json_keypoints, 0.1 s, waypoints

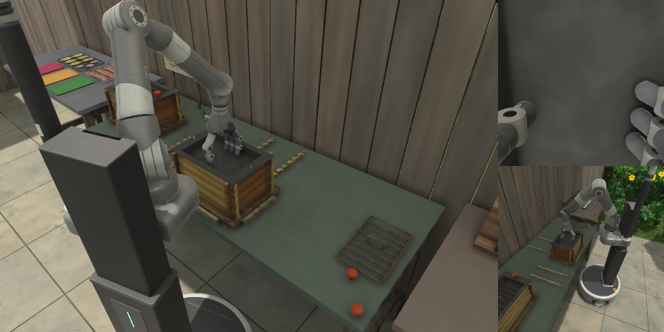R 486 15 203, -12 1 -99, 95 -30 -12, 98, tips 0 -58 178, 30 63 179, 0 63 179, -30 63 179. Base. Camera -545 -602 1016, 72 35 -59, 41 -91 -4
{"arm": {"points": [500.4, 13.8, 321.9, 430.7, 33.3, 209.5, 541.9, -2.6, 195.9], "thumb": [0.0, -58.0, 178.3], "index": [30.3, 63.0, 179.1], "middle": [0.0, 63.0, 179.4], "ring": [-30.3, 62.5, 179.4]}, "base": [0.0, 0.0, 0.000]}

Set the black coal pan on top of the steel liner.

{"arm": {"points": [500.4, 14.0, 321.5, 419.9, 36.6, 210.8, 551.4, -5.7, 194.0], "thumb": [0.0, -72.5, 176.3], "index": [30.3, 75.6, 176.6], "middle": [0.0, 70.0, 178.2], "ring": [-30.3, 70.4, 178.2]}, "base": [0.0, 0.0, 0.001]}
